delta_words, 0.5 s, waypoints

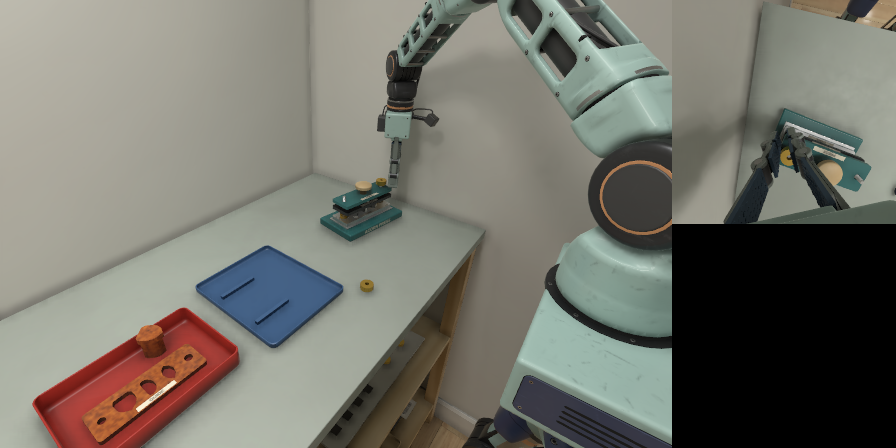R 159 403 907, 1 100 -1, -20 -1 -98, 14. Base. Camera 514, 1 52 86, 100 -1 0

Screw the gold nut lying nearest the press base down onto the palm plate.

R left 11 near 10 close 14 B500500500
